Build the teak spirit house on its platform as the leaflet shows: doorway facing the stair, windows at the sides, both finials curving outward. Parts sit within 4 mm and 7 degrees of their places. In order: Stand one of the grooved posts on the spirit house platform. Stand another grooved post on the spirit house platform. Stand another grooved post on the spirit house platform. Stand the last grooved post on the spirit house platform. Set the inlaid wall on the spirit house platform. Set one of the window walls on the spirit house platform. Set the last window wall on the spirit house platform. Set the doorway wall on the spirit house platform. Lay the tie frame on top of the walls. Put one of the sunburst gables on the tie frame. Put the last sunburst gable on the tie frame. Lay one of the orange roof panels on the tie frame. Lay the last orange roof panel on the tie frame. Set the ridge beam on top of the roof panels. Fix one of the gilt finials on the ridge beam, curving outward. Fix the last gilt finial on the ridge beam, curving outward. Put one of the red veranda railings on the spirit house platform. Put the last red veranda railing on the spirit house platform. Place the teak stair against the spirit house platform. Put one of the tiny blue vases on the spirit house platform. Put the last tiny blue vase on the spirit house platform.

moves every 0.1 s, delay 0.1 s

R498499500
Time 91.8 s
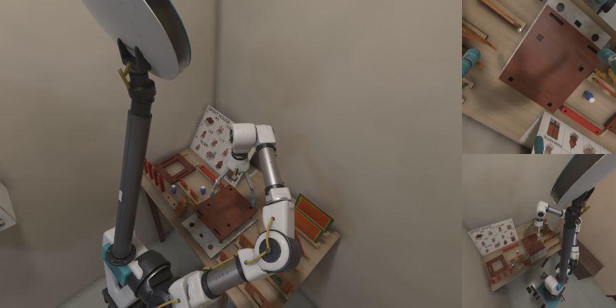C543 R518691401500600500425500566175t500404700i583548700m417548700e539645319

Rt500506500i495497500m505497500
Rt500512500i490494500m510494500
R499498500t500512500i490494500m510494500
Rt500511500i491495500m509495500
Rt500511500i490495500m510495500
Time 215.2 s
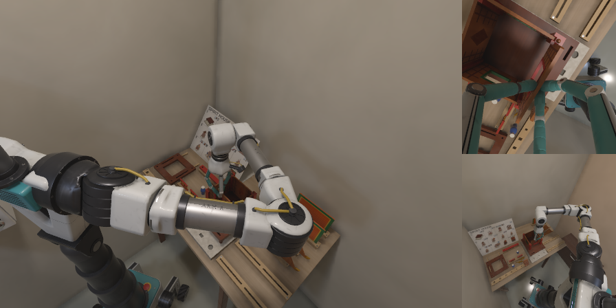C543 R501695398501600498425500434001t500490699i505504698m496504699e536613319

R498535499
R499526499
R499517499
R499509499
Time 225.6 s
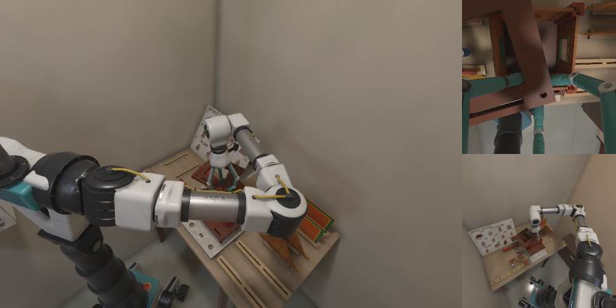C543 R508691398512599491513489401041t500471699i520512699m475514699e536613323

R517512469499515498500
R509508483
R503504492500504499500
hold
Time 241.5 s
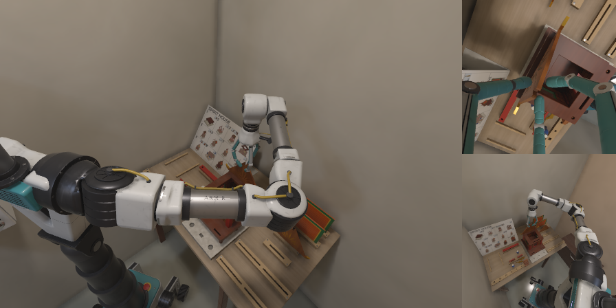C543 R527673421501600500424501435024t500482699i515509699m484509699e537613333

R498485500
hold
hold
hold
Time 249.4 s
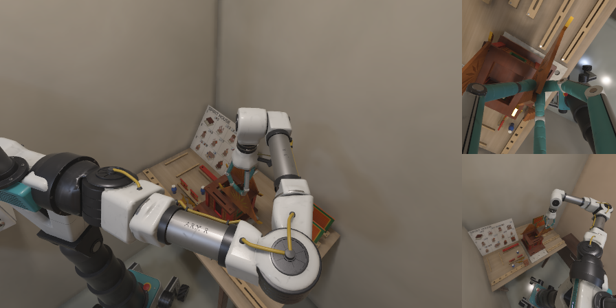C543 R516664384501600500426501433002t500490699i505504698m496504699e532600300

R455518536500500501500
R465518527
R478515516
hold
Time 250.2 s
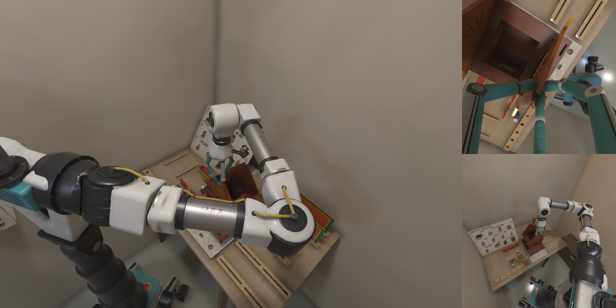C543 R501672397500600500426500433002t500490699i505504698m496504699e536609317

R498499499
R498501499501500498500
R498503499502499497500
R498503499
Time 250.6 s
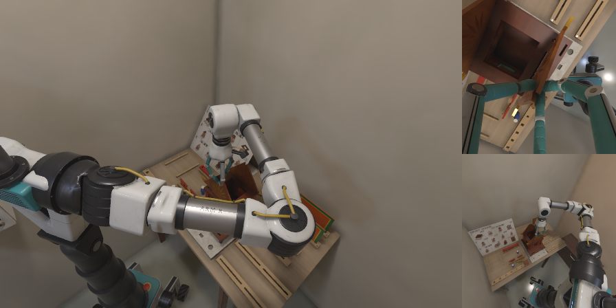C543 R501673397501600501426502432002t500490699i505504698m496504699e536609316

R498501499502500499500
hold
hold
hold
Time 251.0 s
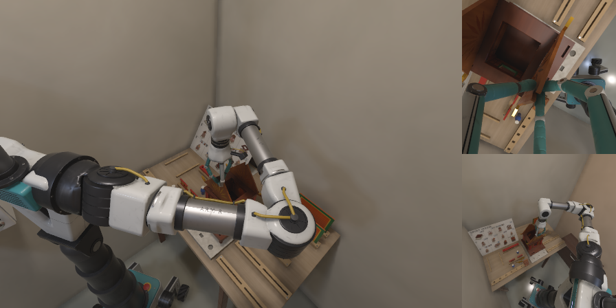C543 R501673397502600502426503432002t500490699i505504698m496504699e536609315

hold
R499501499
R499503499
R499505499
R499505500
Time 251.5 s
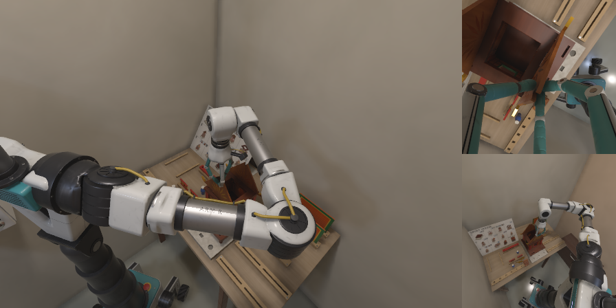C543 R502674397502600502426503433002t500490699i505504698m496504699e536609315

R498505500
R498505500
R498505499
R498504499
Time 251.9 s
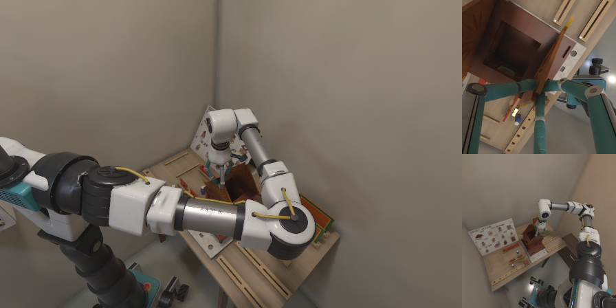C543 R502676397502600502426503433002t500490699i505504698m496504699e536609315

R499503499
hold
hold
Rm512492494
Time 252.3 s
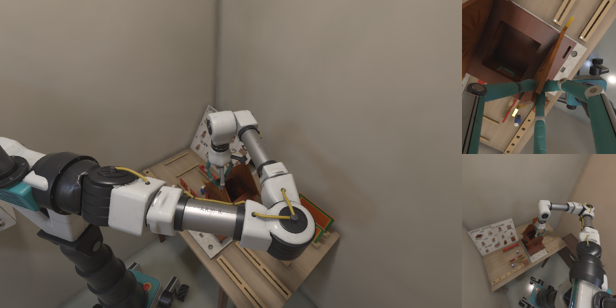C543 R502678397502600503426503433002t500490699i505504698m496504699e536609315

Rt500507497i494495497m506495496
Rt500498499i504501499m496501499
Rt500493501i510505501m489505501
Rt500492501i511505501m488505501
Rt500493501i509504502m490504502
Rt500498500i503502501m496502501
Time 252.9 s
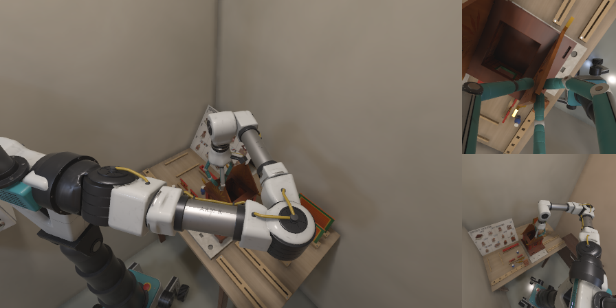C543 R502678397502600502426503433021t500482700i514509699m485508699e536609315

Ri501500500
R498497499m501500500
R498488499
R497479499
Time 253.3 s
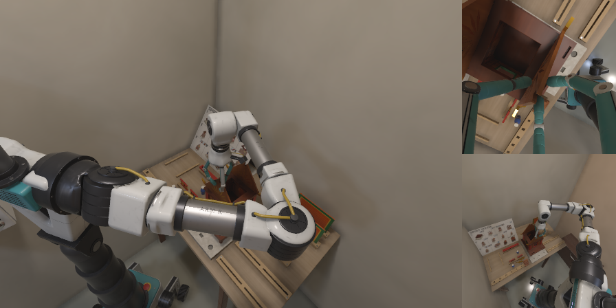C543 R502678397502600502426503433025t500481700i516509699m484510700e536609315

R497473499
R497473499
R498481499
hold
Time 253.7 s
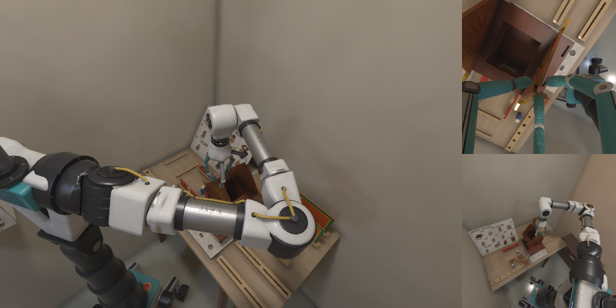C543 R501670397502600503426503433024t500481700i516509699m484509700e536608316

hold
hold
hold
R510494500t500497500i502502500m497501500
R523491500
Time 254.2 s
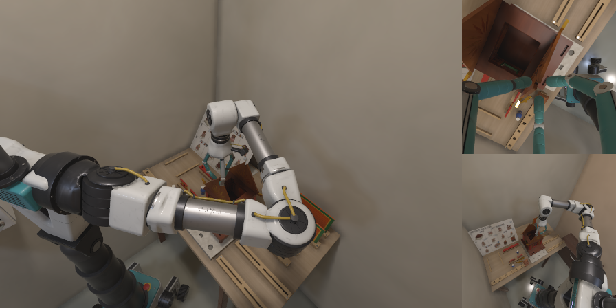C543 R501668397502600502426503433024t500481700i516509699m484509700e536608316

R542496499
R555505499
R563514499499500500500
R566518499
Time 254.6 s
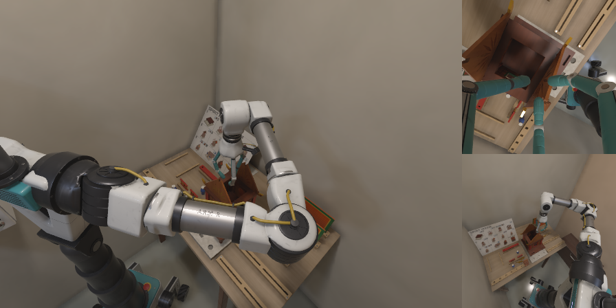C543 R516668397502600502426503433030t500479700i518511699m481510700e535605309

R567521499
R566522499
R566523499
R565523499500500499500
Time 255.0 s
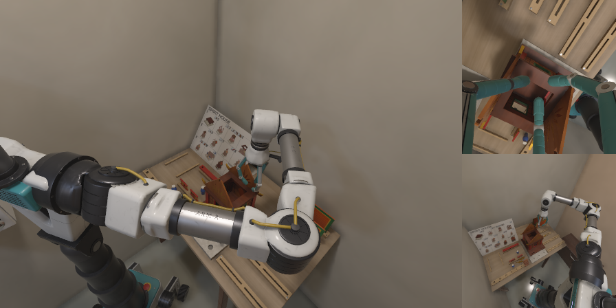C543 R538676396501600501426501432030t500479700i518511699m481510700e534604306

R565523499
R565523499
R565523499500500499500
R565523499
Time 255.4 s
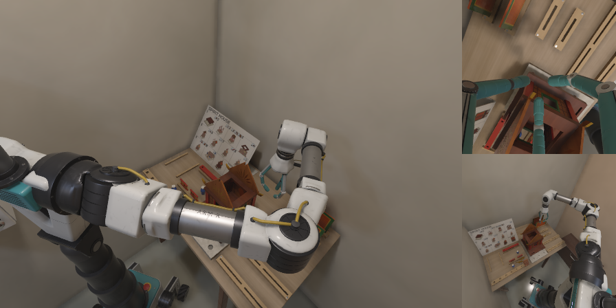C543 R561684395500600501426501432030t500479700i518511699m481510700e535607310

R564524500
R563526500500500500500
R561530499e503523538
R558535499e501522542
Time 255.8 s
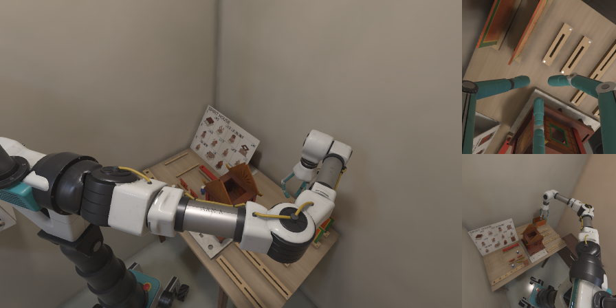C543 R583692394499600500426500432030t500479700i518511699m481510700e536613319

R547543500e499524542
R534549500500500498500
R518548499
R506540499
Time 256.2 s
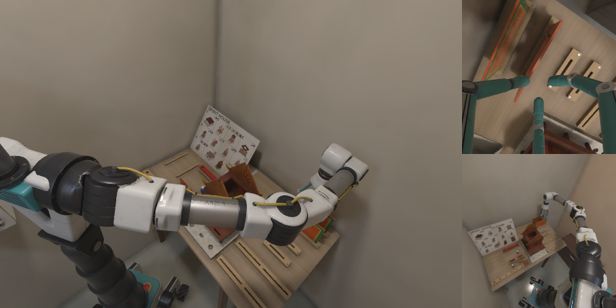C543 R598708394499600500426499432030t500479700i518511699m481510700e536621331

R500524499
hold
hold
hold
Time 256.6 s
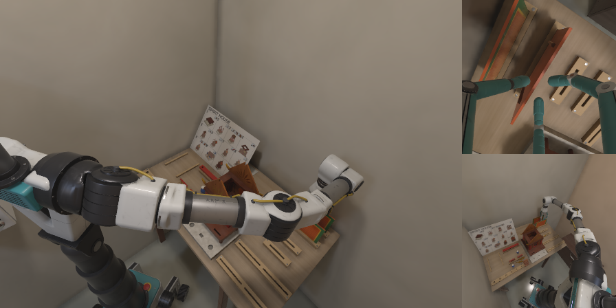C543 R600716394500600500426500432030t500479700i518511699m481510700e535623332

hold
R497506499
R497514499
R497519499
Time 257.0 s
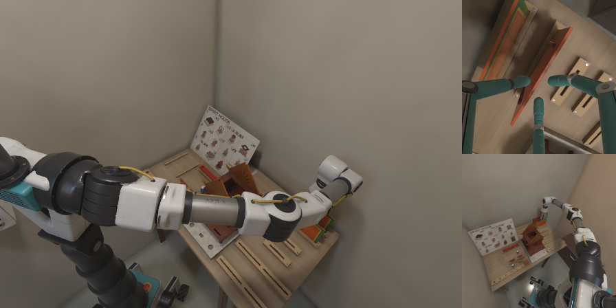C543 R599718394500600500426500432030t500479700i518511699m481510700e535624333

R497519500
R498512499
hold
R498500499
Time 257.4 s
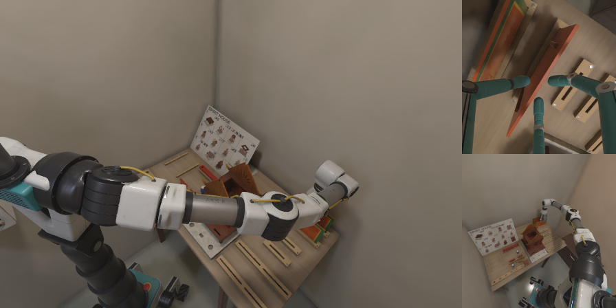C543 R599724394500600500426500432030t500479700i518511699m481510700e535627334

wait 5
R497497499
hold
hold
hold
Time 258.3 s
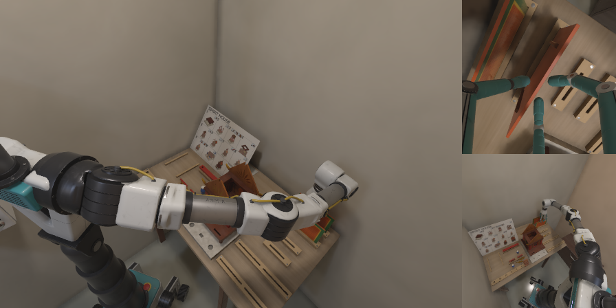C543 R599724394500600500426500432030t500479700i518511699m481510700e535627334

Rt500503500i498499500m504498499
Rt500505500i496497500m506497499
Rt500505500
Rt500505500i496498500m504498500
Rt500505500i496498500m504498500
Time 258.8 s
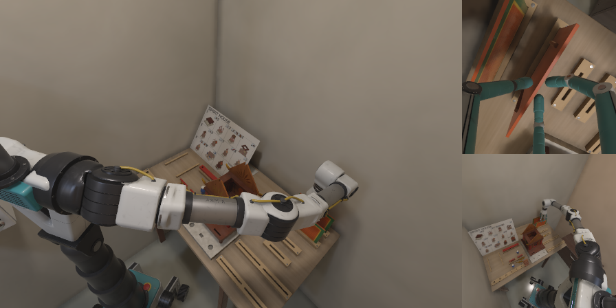C543 R599724394500600500426500432019t500484700i514508699m487507699e535627334

Rt500505500i496498500
Rt500505500i496498500m504498500
Rt500505500i496498500m504498500
Rt500505500i496498500
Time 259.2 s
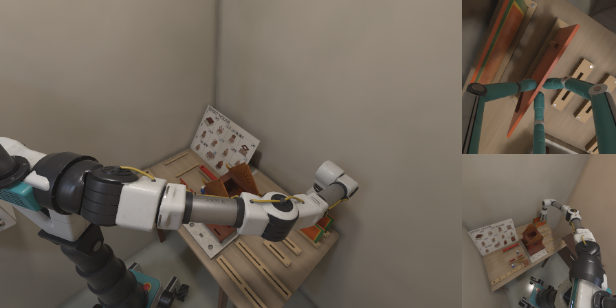C543 R599724394500600500426500432009t500490700i510506699m491506699e535627334

Rt500500499i496497500m499500500
Ri496497500
Ri495496500
Ri495496500
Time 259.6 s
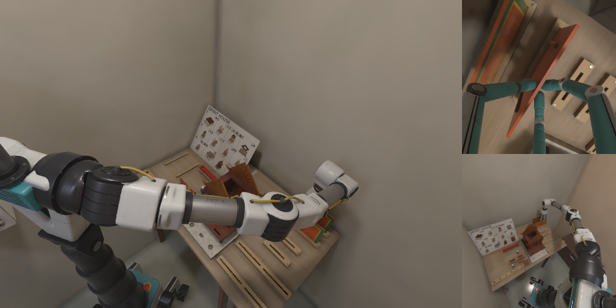C543 R599724394500600500426500432007t500489699i506505700m490506699e535627334

R498498499t500505499i495496497m506496498
Rt500510497i489493494m513493495
Rt500515495i484490491m517490493
R498496499i485490492
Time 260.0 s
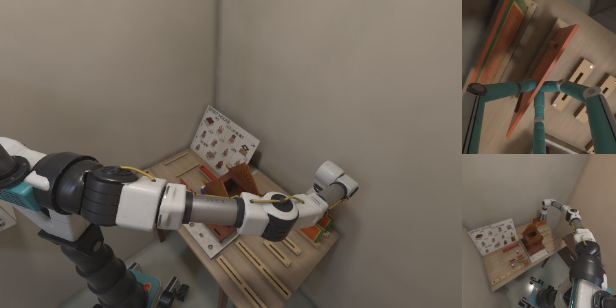C543 R599724394500600500426500432002t500490699i503504699m494504698e535627334

R498489499i485489492m515491493
R497481500500502500500
R491473505499509501500
R483468511498517503500
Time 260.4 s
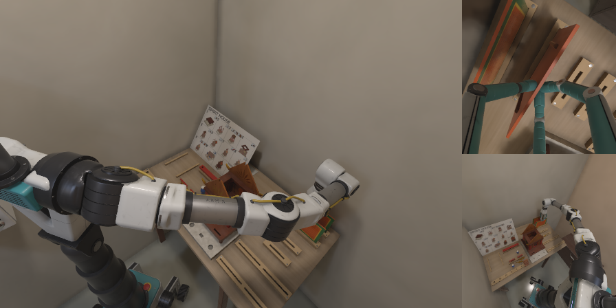C543 R599719394500600500424500435001t500491699i503504699m495504698e535625333

R474462522498524504500
R469456530499526505500
R465452535501525506500
R464450537502523506500
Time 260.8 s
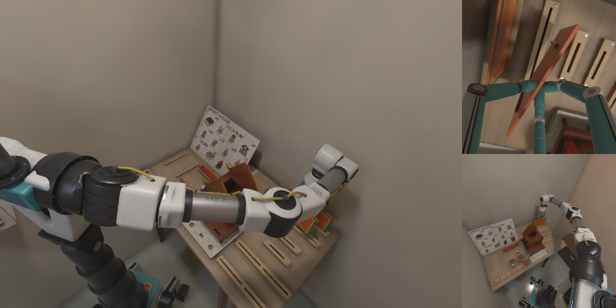C543 R590707404495600500409495458001t500491699i503504699m495504698e536621335

R464449537503520506500
R465449538504518506500
R465449538504517506500
R465450539504516506500
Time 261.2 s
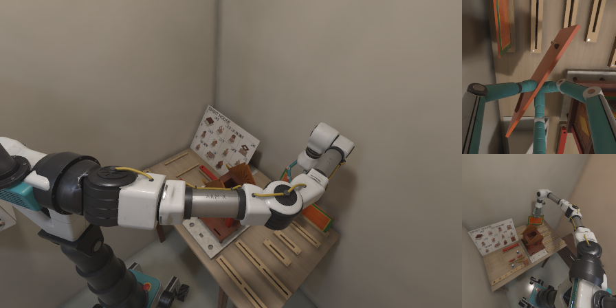C543 R579690417489599506403490479001t500491699i503504699m495504698e536618338

R465451540504516505500
R465451540504516505500
R465452541504515504500
R464453542504515504500
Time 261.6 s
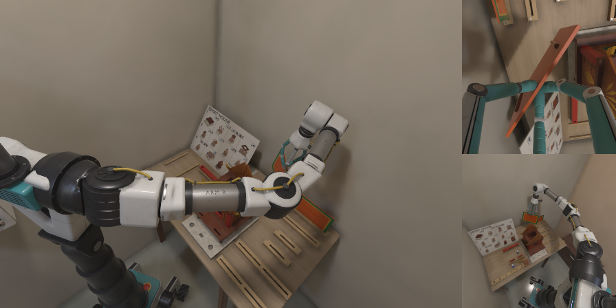C543 R568674432485598513401486496001t500491699i503504699m495504698e535616344

R463455542503514503500t500514495i486490493
R460456541503514502500
R455456536501515502500
R450456528500517503500
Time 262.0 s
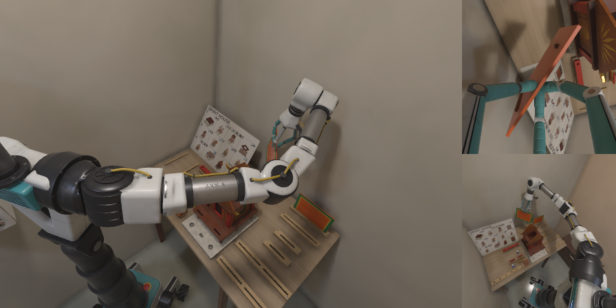C543 R556660447485597519402483512001t500491699i503504699m495504698e534613353

R444457518497518504500
R440461508495519505500
R437469495493520505500
R436478483493520505500
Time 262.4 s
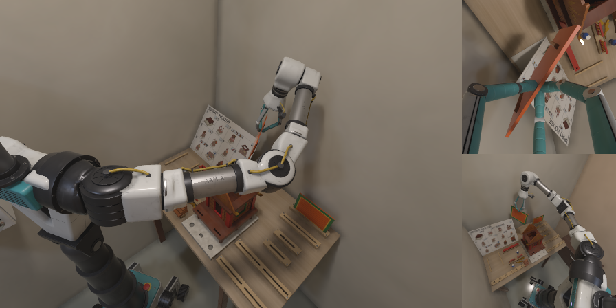C543 R537648452485597518408480534001t500491699i503504699m495504698e533611358

R439491470493521503500
R443502460493520502500
R448513452494519501500
R452520448494518501500
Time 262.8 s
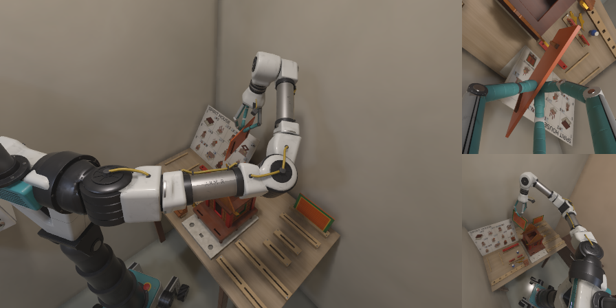C543 R518647441487598514419481556001t500491699i503504699m495504698e535612350

R455525447495517500500
R459529451495516500500
R469531463496511500500
R481530477497507501500
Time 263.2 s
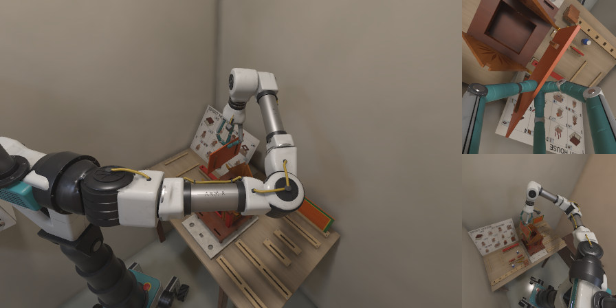C543 R504658425490599511431485571001t500491699i503504699m495504698e536614338

R491521489
hold
hold
hold
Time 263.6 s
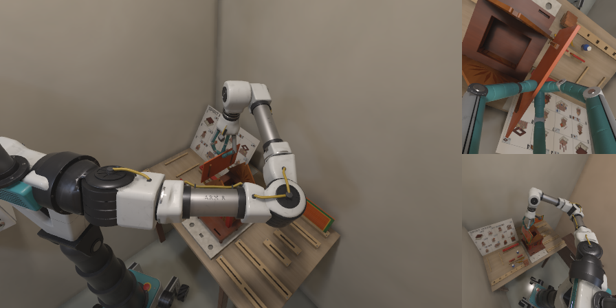C543 R503662423489599510433485573001t500491699i503504699m495504698e536614335

hold
hold
hold
hold
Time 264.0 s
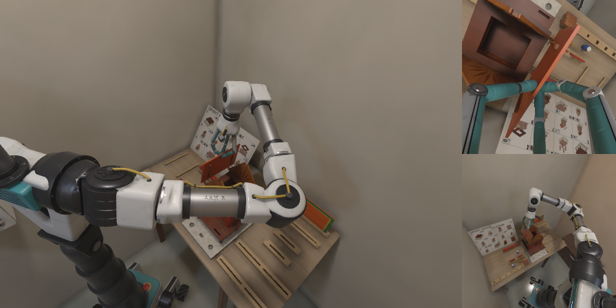C543 R503662423489599510433485573001t500491699i503504699m495504698e536614335

R499499499
hold
hold
R498505499502499500500i486491494
R499511498503499501500
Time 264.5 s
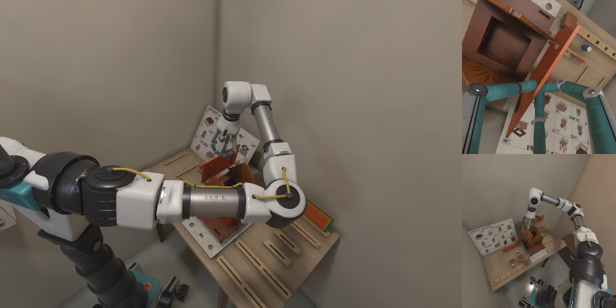C543 R503662423489599511433485572001t500491699i503504699m495504698e537614334

R502513494
R507511490
R511509487
R513508485
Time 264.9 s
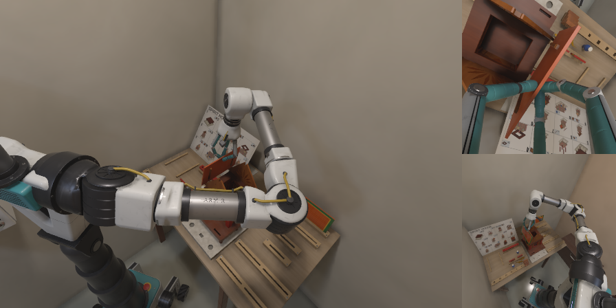C543 R504667421488599513432483572001t500491699i503504699m495504698e537614328

R512507484t500514494i485489492
R511507486
R509507488i485488492
R508507490t500514495
